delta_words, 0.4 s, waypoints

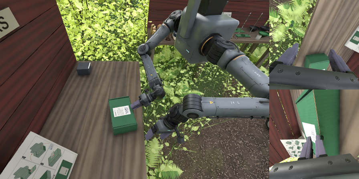R 5 750 562, -84 50 -21, 48 87 12, 13. L 121 672 308, -41 90 -11, -88 -43 -23, 88. Base. Camera 855, 1 72 70, 100 -2 0

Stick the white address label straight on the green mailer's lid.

R left 27 up 20 near 8 tipaway 2 tipright 8 L right 0 B500500500
